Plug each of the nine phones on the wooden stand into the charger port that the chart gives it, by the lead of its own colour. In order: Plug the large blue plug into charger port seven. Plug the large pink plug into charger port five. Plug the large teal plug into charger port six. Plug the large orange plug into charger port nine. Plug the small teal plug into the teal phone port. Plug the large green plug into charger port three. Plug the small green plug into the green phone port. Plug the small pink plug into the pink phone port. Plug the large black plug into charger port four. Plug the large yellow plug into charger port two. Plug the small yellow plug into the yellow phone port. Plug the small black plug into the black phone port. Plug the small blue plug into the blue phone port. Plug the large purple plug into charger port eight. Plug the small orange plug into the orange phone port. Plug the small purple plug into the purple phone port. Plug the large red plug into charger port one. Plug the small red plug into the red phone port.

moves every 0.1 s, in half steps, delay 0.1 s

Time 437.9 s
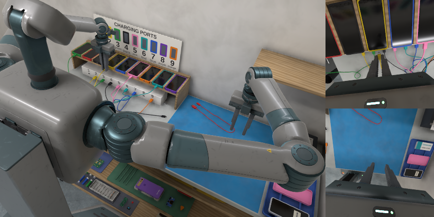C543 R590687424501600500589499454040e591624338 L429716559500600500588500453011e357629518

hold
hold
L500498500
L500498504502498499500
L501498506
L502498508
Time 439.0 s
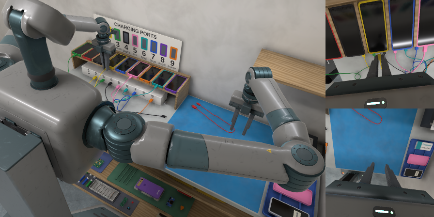C543 R590687424501600500589499454040e591624338 L430716562500600500589500454011e358629519

L507498517
L508498519
L508500520
hold
hold
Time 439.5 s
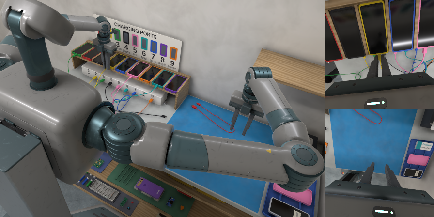C543 R590687424501600500589499454040e591624339 L431716563499600498589500454011e361630519

hold
hold
L504500507
L501500502504500498512
L500500500
hold
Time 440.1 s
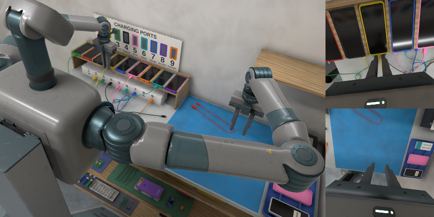C543 R590687424500600500589499454040e591624339 L431716563500600499589500454023e362630519

hold
hold
hold
L497498499
hold
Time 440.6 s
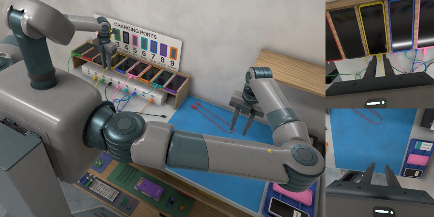C543 R590687424501600500589499454040e591624338 L431716563500600500589500454023e360630519

hold
hold
hold
L494474492
Re501500506 L491450478e485472497
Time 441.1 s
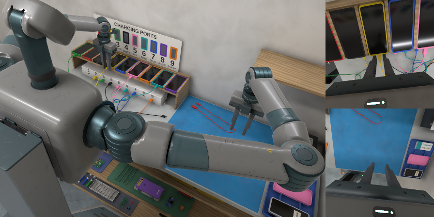C543 R590687424500600500589499454040e591624338 L431716563500600500589500454023e360630519

L485432442500506500500e461458491
L491434405500512500503
L531452391500526500500
L581472396498540501500
L621490407498550501500e598494519
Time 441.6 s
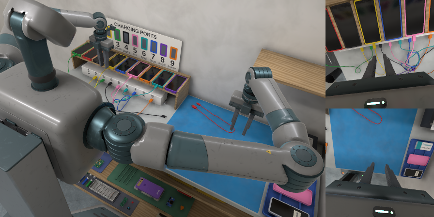C543 R590686424501600500589499454040e591625338 L431705550500600501585500448026e353623517

L640500413498552501505e616498518
L642500414497552499500e625498514
L640500413499552498500
L638498414499554498500
L637498417499554498504
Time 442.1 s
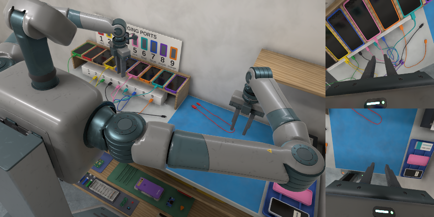C543 R591687424500600499589499454040e591624339 L460704531499600500560500420031e376621520

L638500419499552498500e639506486
L640502418500552500500e644508477
L640500418502552499500e643504468
L639500416501552497505e641508460
L633508419501552497500
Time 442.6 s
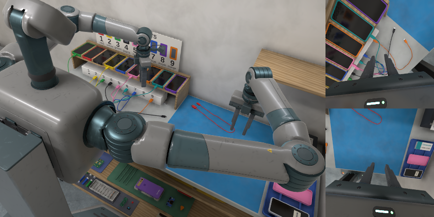C543 R590687424500600500589499454040e591624339 L493704512499600500520500402040e412623515

L625524423499548498500
L594558442499536498500
L559592462501522497500
L527614483501512497500e539572475
L508618494e524572481
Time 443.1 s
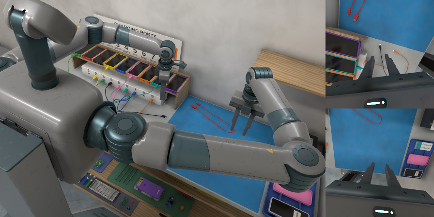C543 R591687424500600500589499454040e591624339 L515713499499600499492499400040e431630507

L497600499
L496578497
L496548500
L497524499
hold
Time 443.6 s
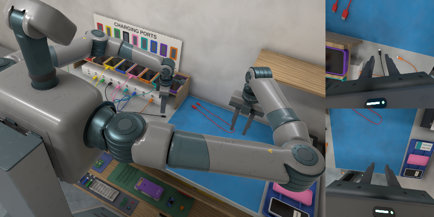C543 R590687424501600500589499454040e591624339 L516733498500600499490499401040e434642504

hold
hold
hold
hold
L496514497500500500487
L496530497500502500481
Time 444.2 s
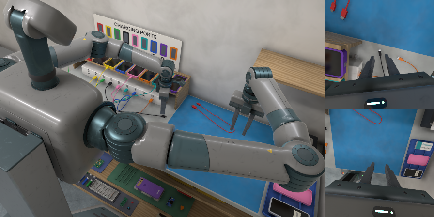C543 R590687424500600500589499454040e591624339 L516734498500600500490499401037e434643504

L495542496
L496542497
L496538497
L497530499
L496518497
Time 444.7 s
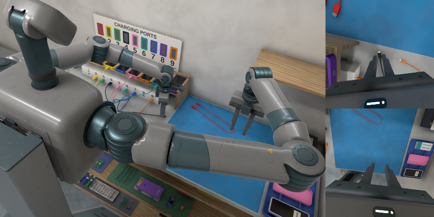C543 R590687424500600500589499454040e591624339 L516743498500600499489499401021e434648503

hold
hold
hold
L497498499500500500479
hold
hold
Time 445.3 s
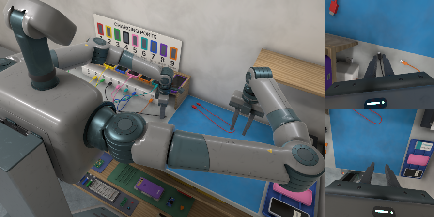C543 R590687424500600500589499454040e591624339 L516745498500600499489499401011e435650502

hold
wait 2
L493472495502498499500e498480505
L485444492502494499500e488464515
L473412487500486500500e477440526
L460394480498480501500
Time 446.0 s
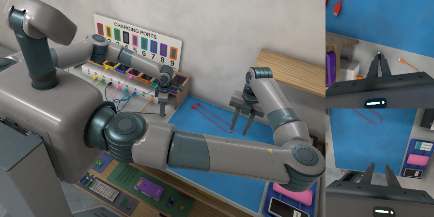C543 R590687424500600500589499454040e591624339 L515739497500600500491500400011e434647504

L440388477498478501500
L424394476498476501500
L402412477498478501500
L387430478498478501500e408448539
L374444480498480501500
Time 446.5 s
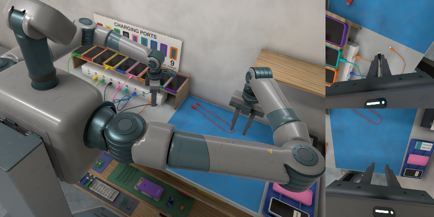C543 R590687424500600500589500454040e591624339 L500718493501600500508500400011e421633512

L373450481499480503500
L371454482499480503500
L371454482499478503500
L370458489496476502500
L368464499496476502500e381472510
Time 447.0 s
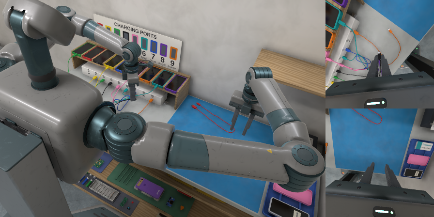C543 R590687424500600500589500454040e591624339 L474708489501600501523500403011e398624519

L368474520498474501500
L369486535499472503500
L371494547499470503500
L373498551499468503500
L375498554501468502500
